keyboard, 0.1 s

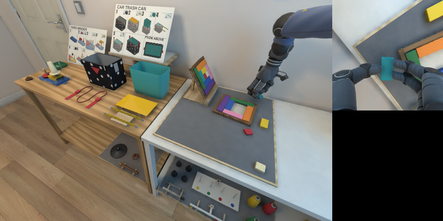R 510 475 668, 1 100 2, -89 1 -45, 23, tips 0 -25 159, 15 21 160, -15 21 160. Base. Camera 529, 0 66 75, 100 1 0

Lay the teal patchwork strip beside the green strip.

> a23 r1 s14 i1 q6 l1 x15
